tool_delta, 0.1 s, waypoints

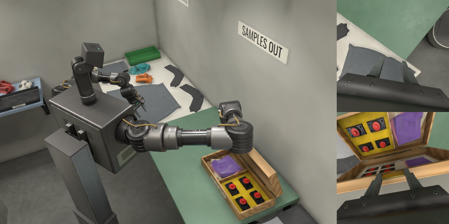R 268 1102 1096, 37 92 15, -37 0 93, 60. L -288 1215 1575, 28 95 13, -72 30 -63, 46. Base. Camera 1376, -6 61 79, 100 9 0

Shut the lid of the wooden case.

R506499500500503499497 L501500500 B500500500
